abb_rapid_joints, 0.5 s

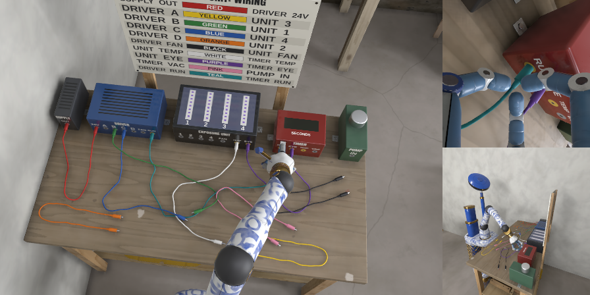R joints 19 28 -3 92 39 23 10, 687 -187 54, 68 -3 -73, 32 -89 33, 14, tips 0 -15 133, 13 8 132, -13 8 132. Torso joints 368. Base. Camera 46 -51 1478, 41 4 -91, 12 -99 0
MoveAbsJ [19.1,28.2,-3.4,91.7,39.1,23.4,10.4], vmax, fine, tool0;
g_MoveTo 14.4;
Set_thumb [0.0,-15.5,132.6];
Set_index [12.9,7.5,132.4];
Set_middle [-13.1,7.6,132.4];
Set_torso [367.5];
Set_base [0.0,0.0,0.0];

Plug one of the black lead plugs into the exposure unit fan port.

MoveAbsJ [19.2,20.4,-5.1,96.5,37.2,26.8,11.6], vmax, fine, tool0;
g_MoveTo 20.2;
Set_thumb [0.0,-18.0,132.5];
Set_index [15.5,9.1,132.4];
Set_middle [-15.6,9.4,132.5];
Set_base [-0.1,-0.1,0.0];
